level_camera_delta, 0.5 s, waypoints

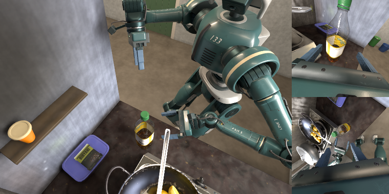R -19 464 521, 10 89 -45, -23 46 86, 64. L 97 736 404, -95 32 5, 5 0 100, 110. Camera 896, 1 79 61, 100 -2 0

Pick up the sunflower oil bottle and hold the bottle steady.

R500506492506509497500 L494503491500490497500
